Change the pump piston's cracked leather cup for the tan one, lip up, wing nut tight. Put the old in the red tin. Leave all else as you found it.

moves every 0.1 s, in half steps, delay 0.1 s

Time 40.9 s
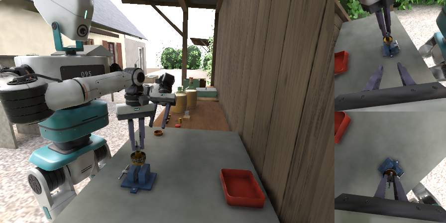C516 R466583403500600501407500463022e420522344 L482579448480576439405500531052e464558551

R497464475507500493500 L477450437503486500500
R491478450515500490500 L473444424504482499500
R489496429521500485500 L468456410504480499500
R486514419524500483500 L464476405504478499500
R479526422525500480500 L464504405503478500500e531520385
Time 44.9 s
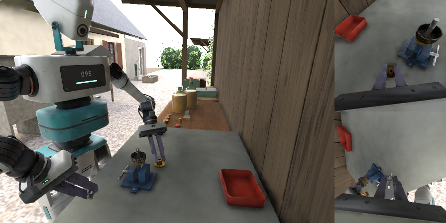C516 R436599365540577550420556479022e337528321 L487613428526581447410500457022e462572537

hold
hold
hold
hold
L500496500
L498476504
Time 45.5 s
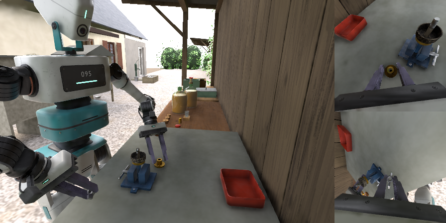C516 R436599365540577550420556479022e337528321 L486613428525581447410500457048e462572537

L495452506500502500538
L496432488497508500500
L500420466496512498500
L501416450496516498500
L497416444494520499500
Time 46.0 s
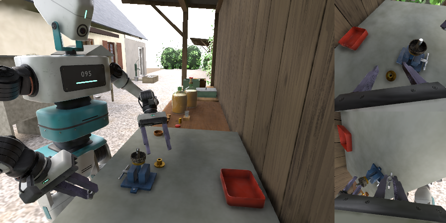C516 R436599365540577550420555479022e337528321 L486596423523579444407500463086e468570533

L487420443492522499500
L470428445492526499500
L444454459492530499500
L423482471489530498500
L427512476490524500500
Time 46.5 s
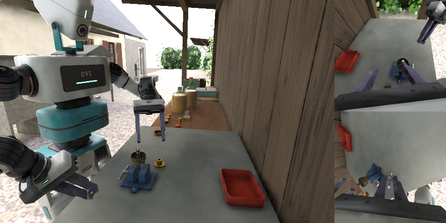C516 R436599365540577550420556479022e337528321 L476579410509575434401500487086e478567518

L443534475493518500500
L469546470497510500500
L491550470500504500467
L499542474
L502530482
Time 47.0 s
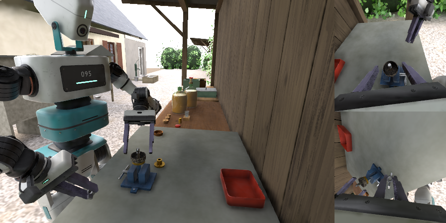C516 R436599365540577550420556479022e337528321 L466589402501572431400500499086e473573516

hold
hold
L500504500500500500493
hold
hold
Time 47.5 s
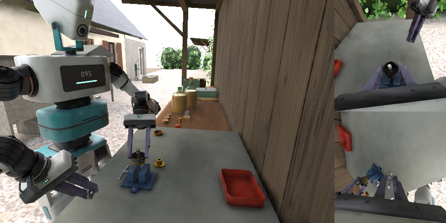C516 R436599365540577550420556479022e337528321 L466591401501572430400500499053e472575515

hold
L500486500
R500500500 L500466500
L500440500
L506428501500498500500
L530434498500492500500
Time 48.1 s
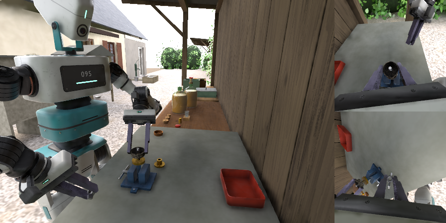C516 R436599365540577550420556479022e337528321 L466584401501572431400500499053e474572512

L564450496500486500500
L589478498500482500500
L606498498499476498500
L615506496499474498500
L615510496500474500500
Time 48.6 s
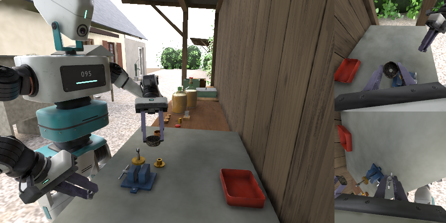C516 R436599365540577550420556479022e337528321 L485574400511572431401500485053e480566509

L614516497500474500500
L611520497499474498500
L609524498499474498500
L609528498499474498500
L609532498499474498500
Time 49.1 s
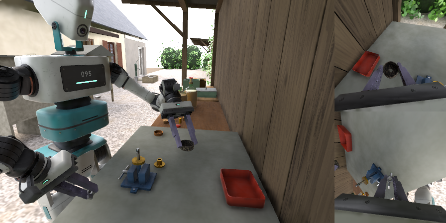C516 R436599365540577550420556479022e337528321 L519579399528572437409499459053e482564506

L606534498500474497500
L604536497500476497500
L599536498499478498500
L580528499499482498500
L556520499500486497500
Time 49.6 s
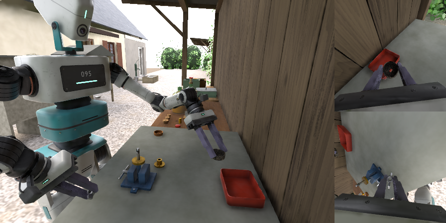C516 R436599365540577550420555479022e337528321 L548589399541572444420499440053e484562498

L529510499
L506502498500498500500
hold
hold
L500500500
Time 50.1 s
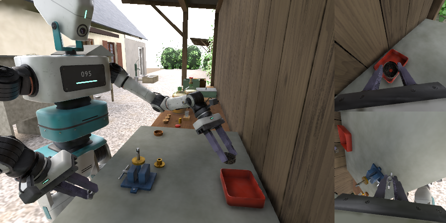C516 R436599365540577550420556479022e337528321 L553591398544572446423500436053e484561496

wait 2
L513510483
L527522466
L538534450
L544542444
L533552454
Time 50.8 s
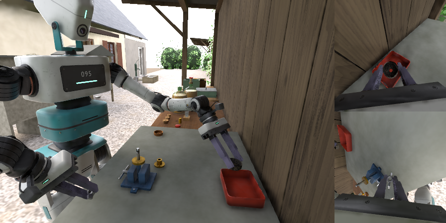C516 R436599365540577550420555479022e337528321 L559595392544572446423500436053e485559487

R500500500502500499500 L521560470
L511562487
L505558497
L500546500
L498530501500500500515
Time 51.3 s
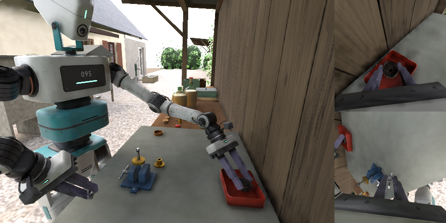C516 R436599365540576550420556479022e337528321 L564611385544572446423500436053e482556474

hold
L500504500
hold
hold
hold
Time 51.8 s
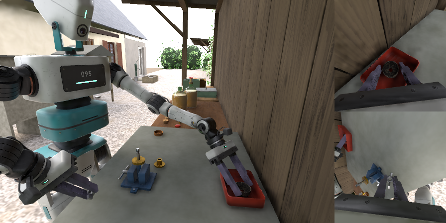C516 R436600365540576550420556479022e337528321 L564615385544572446423500436068e481557473

L500494500
L500472500
L498448504500500500520
L489438525e508514546
L478442552
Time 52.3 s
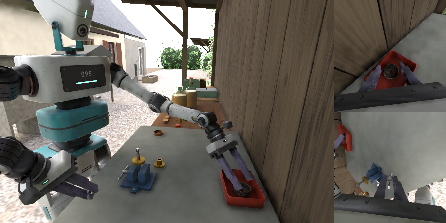C516 R436600365540576550420556479022e337528321 L564607386544572446423500436068e483557476

L469464576501500502500
L461488589502502503500
L457500595
L458500596502502503500
L458500596
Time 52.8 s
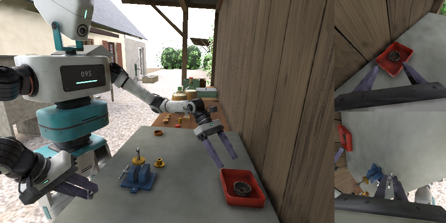C516 R436600365540576550420556479022e337528321 L554600408543573447422500437088e482565501

L457500595502502503500
L455502596502504503500
L455500596
L454502594502502503500
L451502594
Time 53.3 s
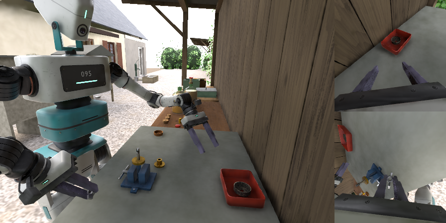C516 R436599365540576550420556479022e337528321 L541600437541575448421500438088e473564535

L450502592502502503500
L447504592
L446504590502502503500
L446504586504502502500
L453504568
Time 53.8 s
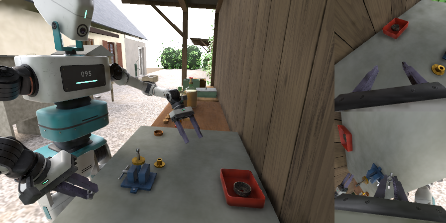C516 R436599365540576550420556479022e337528321 L526601463539577449420500439088e461545561

L464504553
L470504544501502502500
L467502540e520336493
L459502546501502502500e509360481
L455502557502502503500
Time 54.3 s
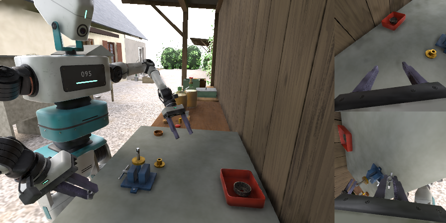C516 R436600365540576550420556479022e337528321 L517602474538577449420501440088e461514565

L451504562
L443508568
L435510574504502502500
L430512577
L427512577502502503500
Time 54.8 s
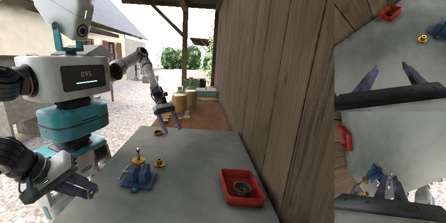C516 R436599365540576550420556479022e337528321 L502603493537579450419501442088e450495567

L425512578502502503500
L425512578e443462499
L429512576502502503500e463458490
L436510573505502504500e477460485
L451508555e486472488
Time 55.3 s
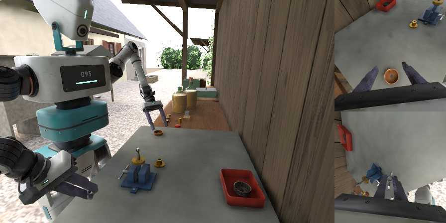C516 R436599365540576550420556479022e337528321 L480605515534580451418500443088e431484568

L466506534e493484493
L483504517
hold
hold
hold
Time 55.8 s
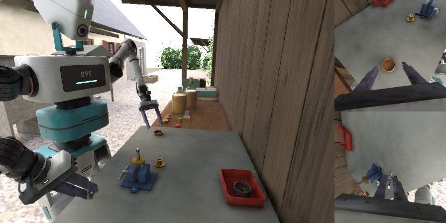C516 R436600365540576550420556479022e337528321 L476606520534581451418500443088e430482567

hold
L509514496
L520528490
L522536487
L520538483500500500465
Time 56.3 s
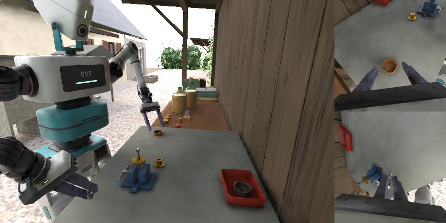C516 R436600365540576550420556479022e337528321 L479610519533581451418500443088e432485569

L516530484
L509520489
L505510494
L500504497
hold
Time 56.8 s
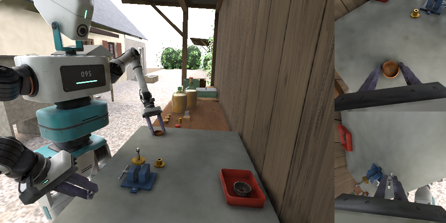C516 R436600365540576550420556479022e337528321 L482616515533581451418500443059e434495573

L498500501500500500491
L500500500
hold
hold
Le508496497
Le517490493
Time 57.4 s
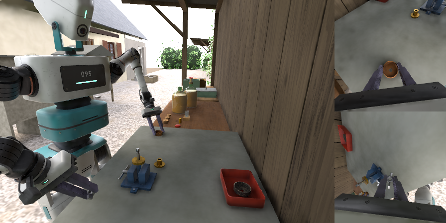C516 R436600365540576550420556479022e337528321 L481616515533581451418500443052e434495573

Le521490492
L500500500e521490492
L501484502e515474487
L500458500e505448477
L509440481e500440473
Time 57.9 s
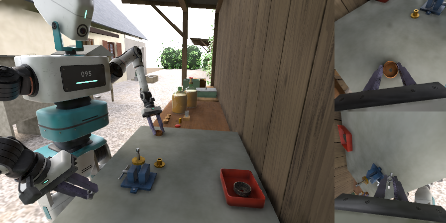C516 R436599365540577550420556479022e337528321 L482615516533581451418500443052e439491570

L525438453500502500500e503454476
L539446430e507478485
L545456419500502500500
L546462416499504498500
L548464416499504498500e526532509
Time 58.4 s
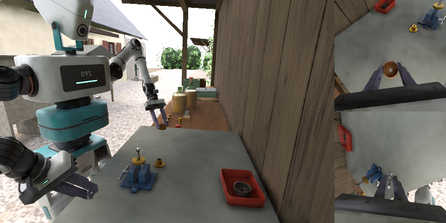C516 R436600365540577550420556479022e337528321 L489600502532582452417500444052e440482566

L548464416
L546464413499502498500
L544462410499504498500
L537464410499504498500
L527464407499504498500
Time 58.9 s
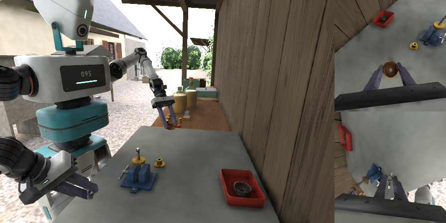C516 R436599365540576550420556479022e337528321 L501590477531581451415500447052e450498568

L516466405499504498500
L503470404
L492472403500502500500
L477474403500504500500
L461480405500504500500
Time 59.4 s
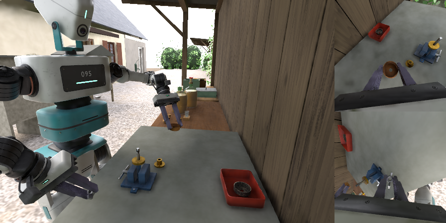C516 R436599365540577550420556479022e337528321 L504581451530581449414500450052e468538558

L449484408500504500500
L441486414500504500500
L435488419500504500500
L431490421500504500500
L430492422498504501500
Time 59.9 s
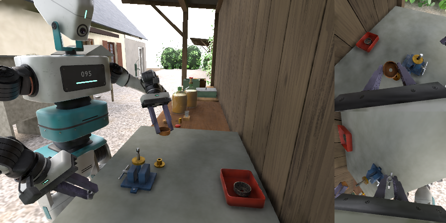C516 R436600365540577550420556479022e337528321 L490576426528581448412500453052e482556527

L428492423498504501500
L431492427500504500500e512498393
L436492430500504500500e519470406
L452504446498504501500e518464443
L475520471e508480480
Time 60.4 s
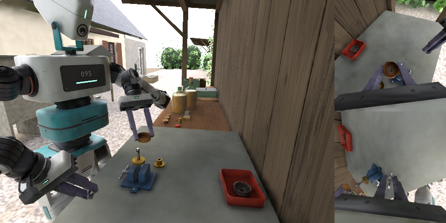C516 R436600365540577550420556479022e337528321 L471574405527581448411501455052e487556496

L490520490
L496510498
L498504501
hold
hold
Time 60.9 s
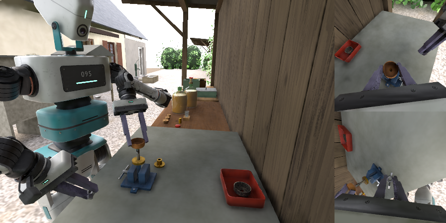C516 R436600365540576550420556479022e337528321 L467577401526581447410500456052e488555494

hold
L502504499
L502508496
L500512497
L500514500
L500514500
